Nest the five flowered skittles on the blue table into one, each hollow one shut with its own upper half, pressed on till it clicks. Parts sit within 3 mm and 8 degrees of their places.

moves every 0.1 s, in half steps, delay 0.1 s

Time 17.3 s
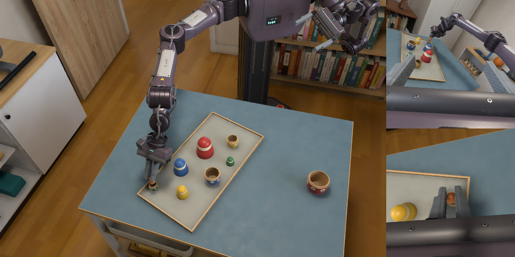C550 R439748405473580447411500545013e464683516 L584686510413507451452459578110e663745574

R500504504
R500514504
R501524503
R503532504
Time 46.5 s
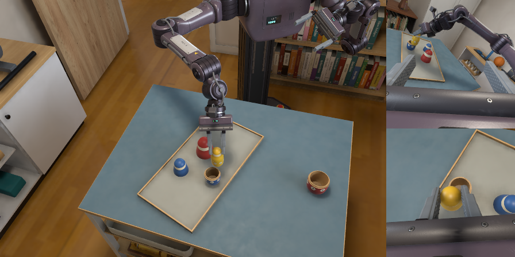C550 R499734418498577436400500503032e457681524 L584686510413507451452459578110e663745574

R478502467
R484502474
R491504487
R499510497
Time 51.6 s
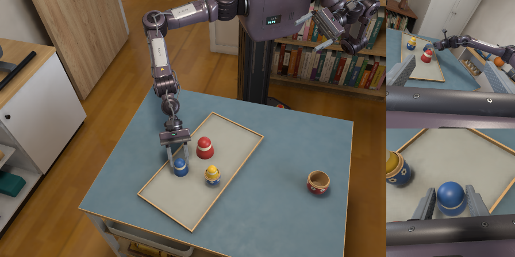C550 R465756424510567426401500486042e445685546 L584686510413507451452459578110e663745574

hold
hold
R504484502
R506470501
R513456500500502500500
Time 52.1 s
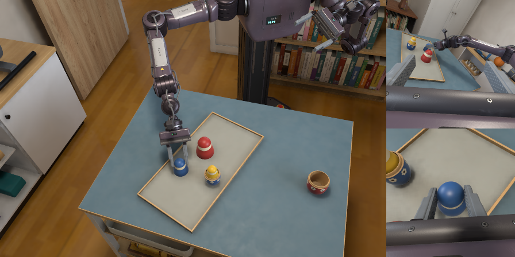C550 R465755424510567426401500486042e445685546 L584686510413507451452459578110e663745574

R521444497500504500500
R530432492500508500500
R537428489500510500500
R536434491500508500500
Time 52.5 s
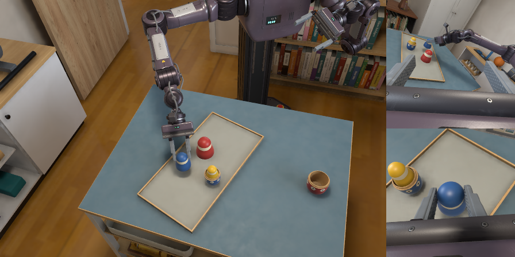C550 R469744423508567426401500490042e445684546 L584686510413507451452459578110e663745574

R530446492500506500500
R521462497
R516474499
hold
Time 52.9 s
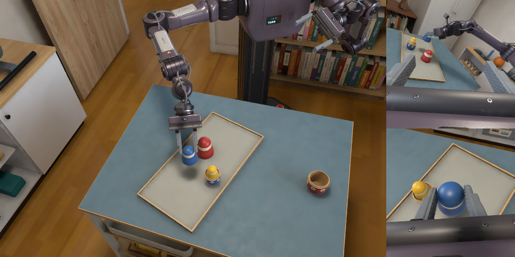C550 R475732421504567426400500494042e446684543 L584686510413507451452459578110e663745574

R502494501
hold
hold
R512498499
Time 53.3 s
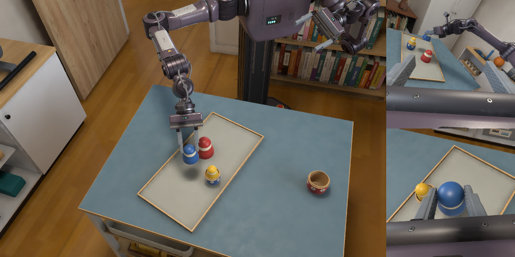C550 R476731420505567426400500494042e447684542 L584686510413507451452459578110e663745574

R522498491504500502500
R535500483506502501500
R545498475506502501500
R553498472506500501500
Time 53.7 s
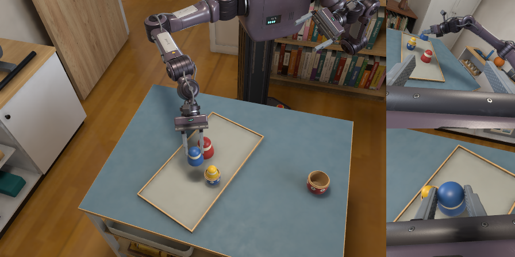C550 R481731417504569428400500495042e449684538 L584686510413507451452459578110e663745574

R553500472506500501500
R545502480506500501500
R534500485
R522500491502500501500
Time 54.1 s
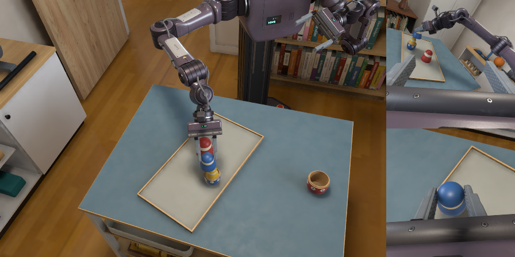C550 R492732411504573431400500495042e455684527 L584686510413507451452459578110e663745574

R513502495504500500500
R507510499
R504520502
R501530503
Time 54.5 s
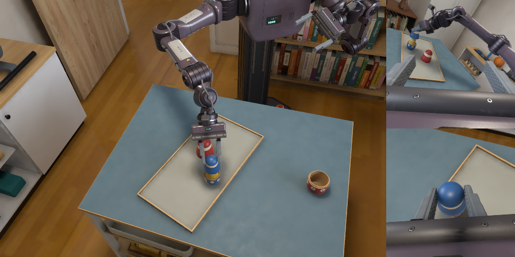C550 R494734410504574433400500495042e458684523 L584686510413507451452459578110e663745574

R501534503
R501528503
R501520503
R501512503
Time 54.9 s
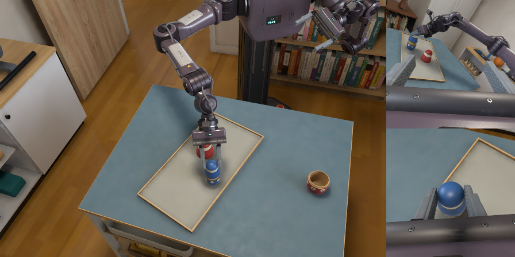C550 R494741410504574433400500495042e458686523 L584686510413507451452459578110e663745574

R503508504
R502504505
hold
R501498507
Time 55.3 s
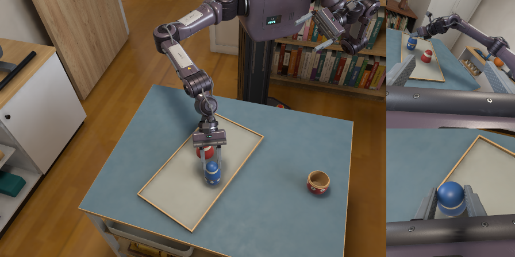C550 R494743410504574433400500495042e458686524 L584686510413507451452459578110e663745574

R501498507
R502500505497500501500
R502504505494500499500
R499504506489500499500
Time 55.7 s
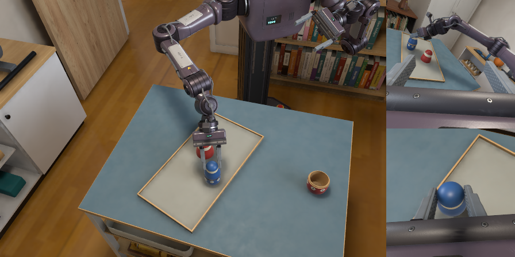C550 R494743411503573432400500495042e457686524 L584686510413507451452459578110e663745574

R499502506487500500500
R501500507489500499500
R502500505494500499500
R503500504496500500500
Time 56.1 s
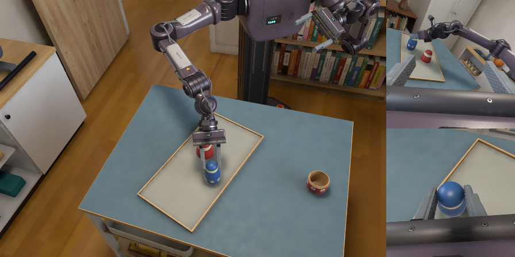C550 R494744411504567426400500495042e454687528 L584686510413507451452459578110e663745574

R501500503
hold
hold
R501508503502500501500
R501514503
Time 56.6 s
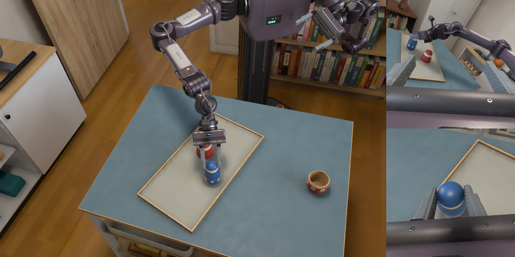C550 R494744412504566425400500495042e454688529 L584686510413507451452459578110e663745574

R500522504504500500500
R500528504
R500532504
R499534506506498501500
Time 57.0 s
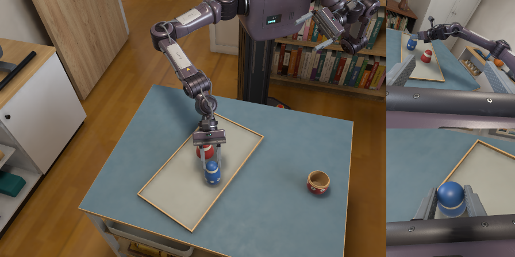C550 R494745412504566425400500495042e454688529 L584686510413507451453459578110e663745574

R499536506
hold
hold
R500516504506500501500
R501498503
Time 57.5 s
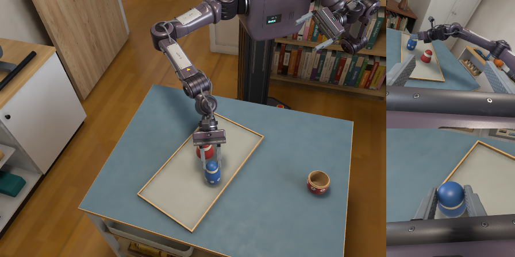C550 R494745411504565424400500495042e454688529 L584686510413507451453459578110e663745574

R508484502504500500500
R521472501
R550462502498498499500
R576466499498496499500e525492466
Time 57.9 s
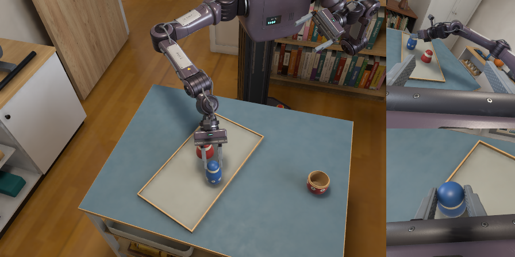C550 R496743411504567426400500495042e455688528 L584686509413507451452459578110e663745574

R596472495499494502500e536492453
R605472493499492502500e540494448
R610476493498490499500e546498451
R610476493498490499500e551496449
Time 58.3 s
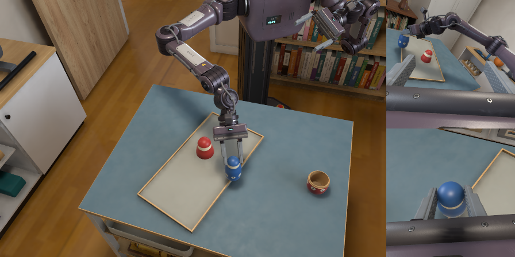C550 R512737410506567426400500491042e461686519 L584686510413507451452459578110e663745574

R609476495498490499500
R609478495498490499500
R609478495497490501500
R606480496497490501500
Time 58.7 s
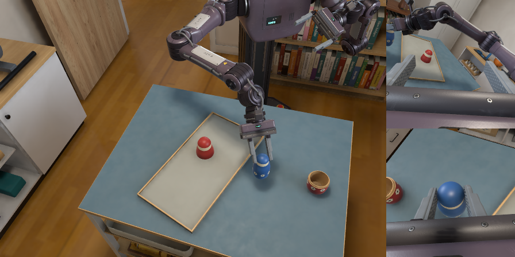C550 R539732408513566426401500483042e473685509 L584686510413507451452459578110e663745574

R597482496
R581486497498496499500
R560488500
R538492500
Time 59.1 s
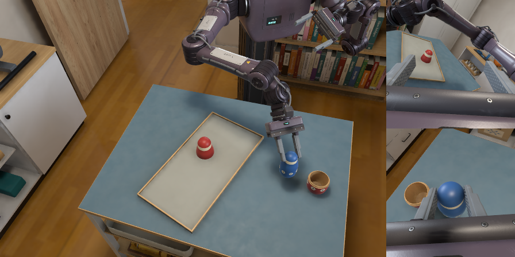C550 R561729406516565426402499478042e487684501 L584686510413507451452459578110e663745574

R517494502
hold
hold
hold
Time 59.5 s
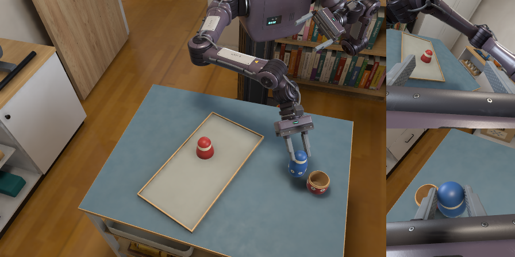C550 R566728406517565426403500478042e491684500 L584686510413507451452459578110e663745574

R499498502
hold
R499498502
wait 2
R507498499
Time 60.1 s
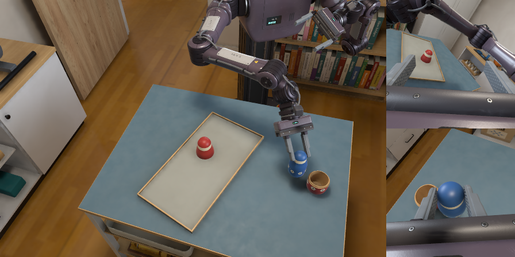C550 R566728406517565426403500477042e491684500 L584686510413507451452459578110e663745574

R518498495
R535498492
R547498489500500500500
R554500489
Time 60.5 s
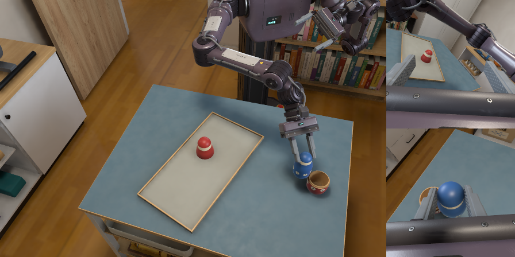C550 R571728404517565426403500477042e495684499 L584686510413507451452459578110e663745574

R555500487
R545500489500500500500
R535498492
R521500497
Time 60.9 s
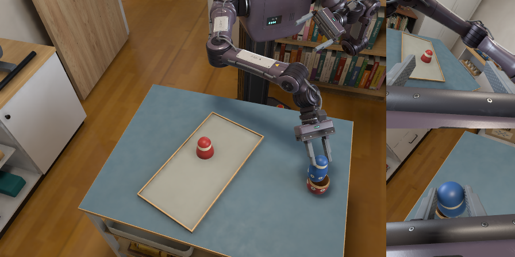C550 R582729401517565426403500478042e507684496 L584686510413507451452459578110e663745574

R512502499
R502508501
R499516502
R498530504
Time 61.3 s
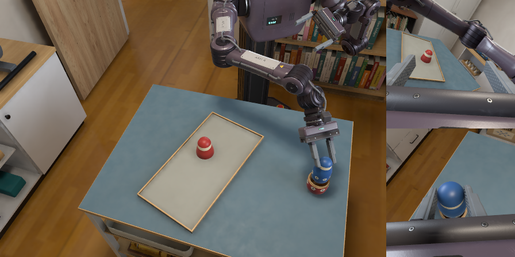C550 R584730400517565426403500478042e510684496 L584686510413507451453459578110e663745574

R498538504
R498544504
R499544502
R499538502
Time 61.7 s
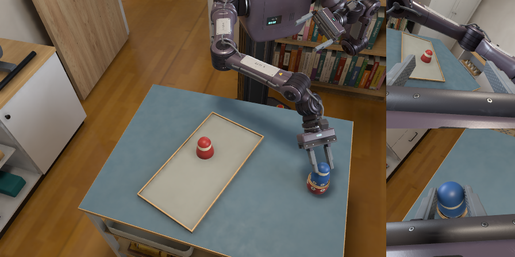C550 R584739400517565426403500478042e510688496 L584686510413507451453459578110e663745574

R500526504
R498516504
R498508504
R499502502
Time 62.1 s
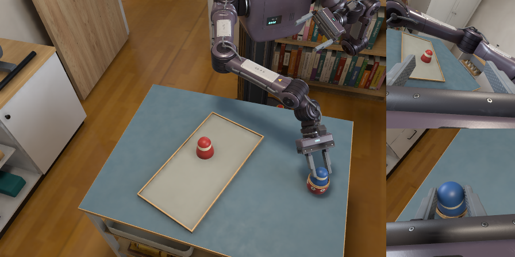C550 R584745400517565426403500478042e510691496 L584686510413507451453459578110e663745574

hold
hold
R499498502500500500515
hold
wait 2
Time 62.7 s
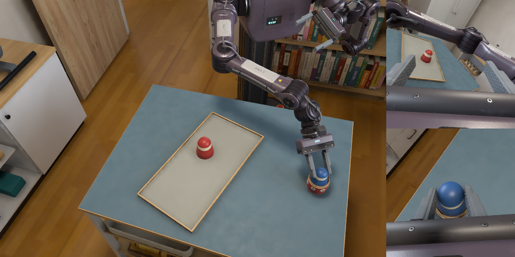C550 R584745400517565426403500478047e510691496 L584686510413507451453459578110e663745574

hold
hold
R498490504
R498474504
R496460505
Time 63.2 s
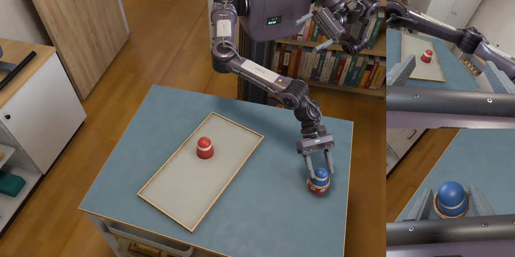C550 R584745400517565426403500477057e510691496 L584686510413507451453459578110e663745574

R487456509
R469460518500500500515
R442470532
R421482544501502498500e416490517
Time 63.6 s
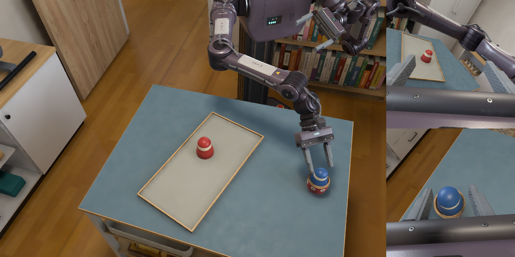C550 R581736402517565426403500477057e506688496 L584686510413507451453459578110e663745574

R407490551502506501500
R402494555502508501500
R402500555502510501500
R401504554502510501500
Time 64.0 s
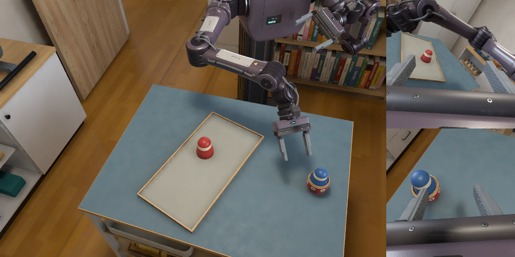C550 R562733412514566426402500481072e486686502 L584686510413507451453459578110e663745575

R402506555502510501500
R402506557500510500500
R402506557500510500500
R402508555502510501500
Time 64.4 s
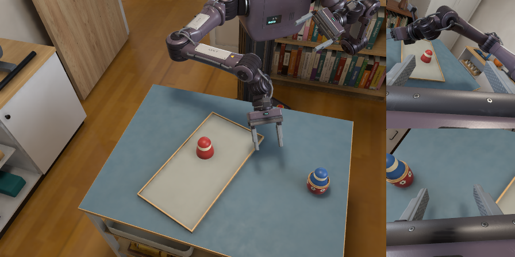C550 R541734424509566425401500488072e468687513 L584686510413507451453459578110e663745574

R402508555502512501500
R403508553502510501500
R403508553502510501500
R404510556500510500500
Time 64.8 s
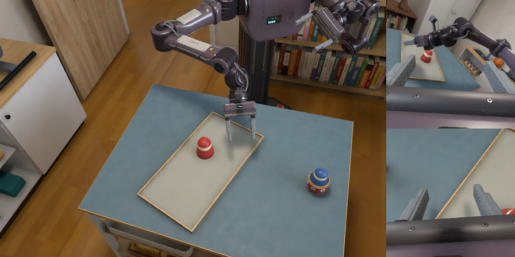C550 R519736436503566425400500496072e453686529 L584686510413507451453459578110e663745574

R405510554500508500500
R410510552502506501500
R423508545
R441508536
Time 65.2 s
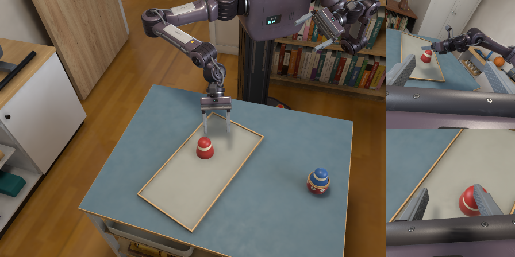C550 R498739447498567426400500503072e444683550 L584686510413507451453459578110e663745574

R459504525e492498549
R477502516
hold
hold
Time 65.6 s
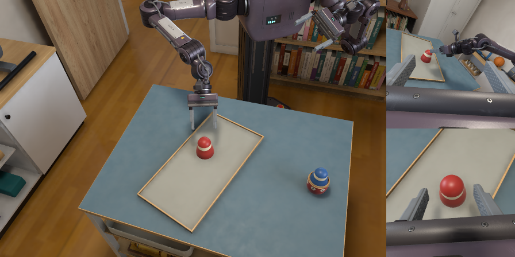C550 R488740453498567426400500503072e442682563 L584686510413507451452459578110e663745574

hold
hold
hold
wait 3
R503506495
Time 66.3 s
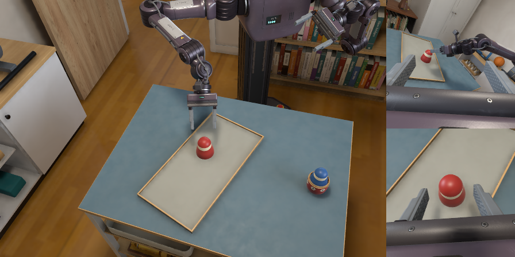C550 R488740453498567426400500503072e442682563 L584686510413507451452459578110e663745574

R502518486
R501532474
R500540467498502499500
R501542474
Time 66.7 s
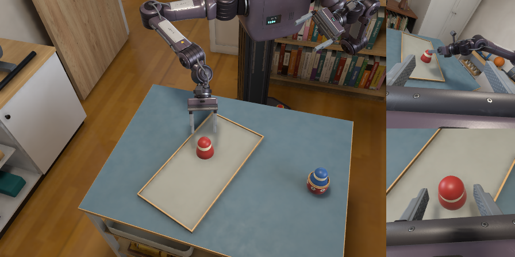C550 R488744449498567426400500503072e442682559 L584686510413507451452459578110e663745574

R502534481
R500522491
R500514496500500500468
R502508501
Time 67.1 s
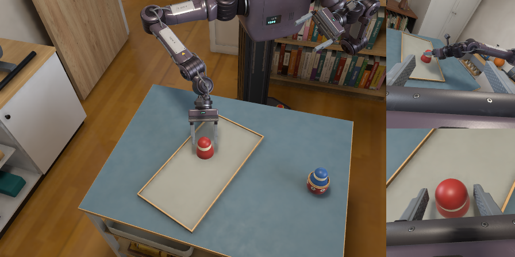C550 R488752444497567426400500504072e443684553 L584686510413507451452459578110e663745574

hold
R502498501
hold
hold
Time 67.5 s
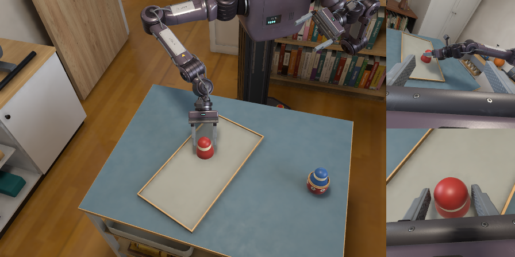C550 R488754444497567426400500504058e443684553 L584686510413507451452459578110e663745574

hold
hold
hold
R506486501
R514474498
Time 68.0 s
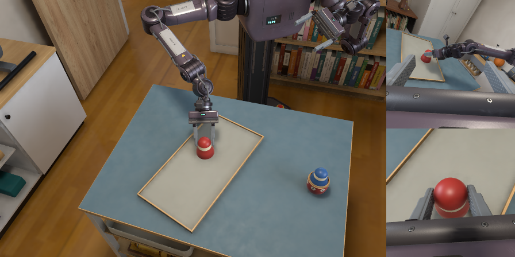C550 R488754444497567426400500504051e443684553 L584686510413507451452459578110e663745574

R532468489500498500500
R552468479
R572466470500494500500
R585464466500490500500
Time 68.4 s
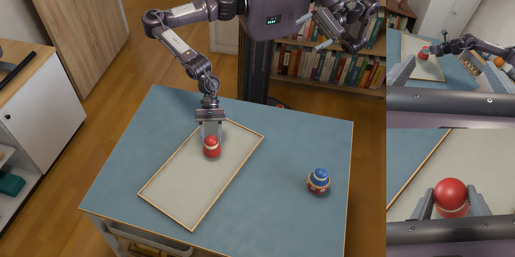C550 R496747440499567426400500502051e445685548 L584686510413507451452459578110e663745574

R591464464500488500500
R591464464500486500500
R593466465500484500500e541498429
R593464463498484499500e548492432
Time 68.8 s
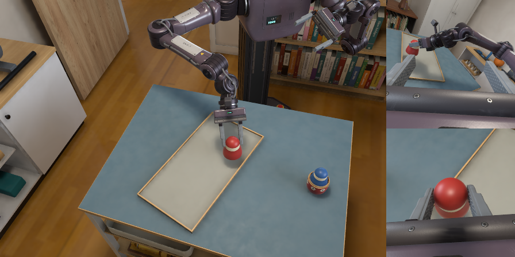C550 R516740431506567426400500492051e452687532 L584686510413507451452459578110e663745574

R593466463498484499500
R593468465500484500500
R591468464500484500500
R591468464500484500500
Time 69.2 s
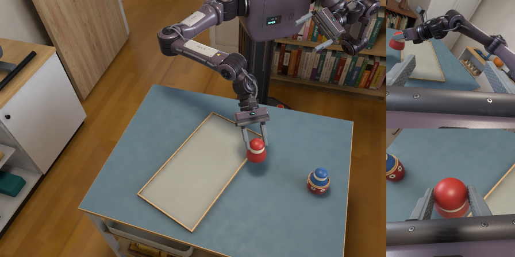C550 R536733423515567428402501480051e462685518 L584686510413507451452459578110e663745574

R591468464498486499500
R590470466498488499500
R579472469499492502500
R565476476500496500500
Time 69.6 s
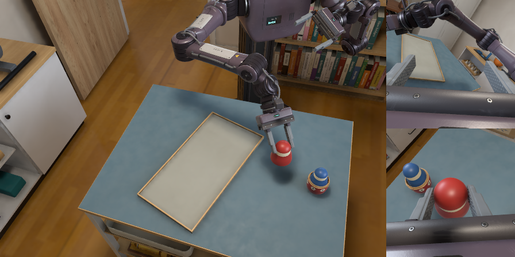C550 R554728415522567429404501471051e476684507 L584686510413507451452459578110e663745574

R545484484
R527490491
R511492496
R504496502
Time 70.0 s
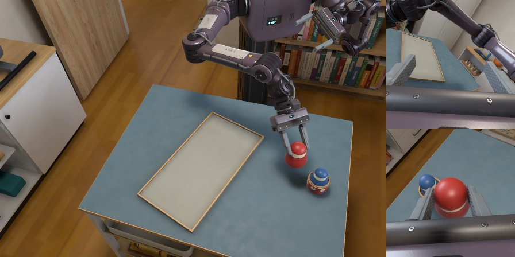C550 R565724410523567430405501469051e486682502 L584686510413507451452459578110e663745574

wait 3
R499498502
R497498501
hold
hold
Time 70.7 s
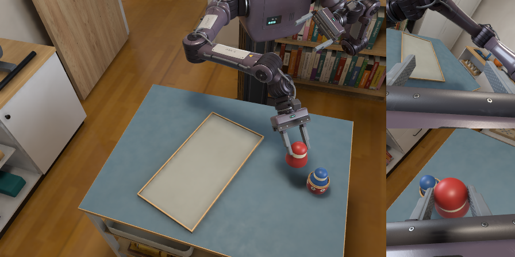C550 R565724410523567430405501469051e486682502 L584686510413507451452459578110e663745574

hold
R510498498
R522500491502500501500
R537500482503500504500
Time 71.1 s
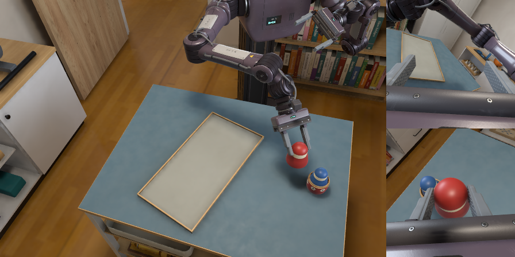C550 R566724409523567430405501469051e487682501 L584686510413507451452459578110e663745574

R550500475503500504500
R558500472504500502500
R559500471504498502500
R552500476504498502500
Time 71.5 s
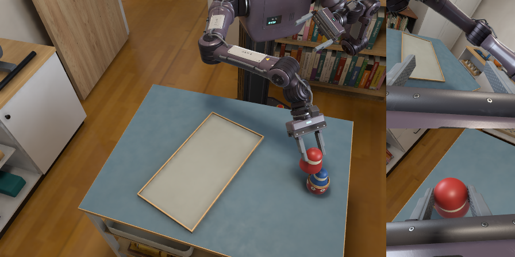C550 R577725403522570432405500469051e500681497 L584686510413507451452459578110e663745574

R537500482504500502500
R522500491
R511502496502500501500
R504508500
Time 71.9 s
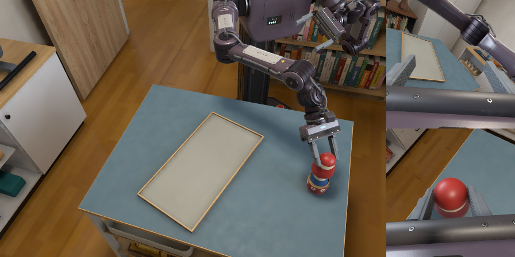C550 R585726399521572434405499469051e513680496 L584686510413507451453459578110e663745574

R499516502
R499532502
R499540502
R498540504
